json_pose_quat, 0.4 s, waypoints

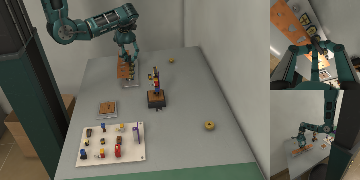R 270 173 72, 0 1 -100, 44 -90 -1, 6, tips 0 -6 148, 17 10 153, -6 4 149. Base. Camera 287 -851 622, -1 81 -58, 99 -8 -12
{"arm": {"position": [0.270, 0.173, 0.072], "rotation": [0.004, -0.975, -0.223, -0.001], "gripper": 0.006, "thumb": [0.000, -0.006, 0.148], "index": [0.017, 0.010, 0.153], "middle": [-0.006, 0.004, 0.149]}, "base": [0.000, 0.000, 0.000]}

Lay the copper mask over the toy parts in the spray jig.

{"arm": {"position": [0.288, 0.171, 0.068], "rotation": [-0.009, -0.976, -0.219, -0.014], "gripper": 0.021, "thumb": [0.000, 0.011, 0.136], "index": [-0.020, -0.011, 0.124], "middle": [0.020, -0.011, 0.126]}}
